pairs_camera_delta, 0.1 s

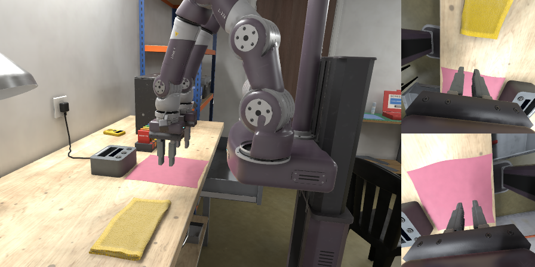R -66 38 1013, -3 96 27, 98 8 -17, 22. L -103 82 833, -5 96 26, -98 -9 16, 22. Base. Camera 562, 4 -96 -27

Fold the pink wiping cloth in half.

R: position x=+0 y=+0 z=-1 rotation rx=+0.2 ry=+0.0 rz=+0.1 | L: position x=+0 y=+0 z=-1 rotation rx=+0.1 ry=+0.0 rz=+0.0 | base forward=+17 left=-42 turn_left=+0.0
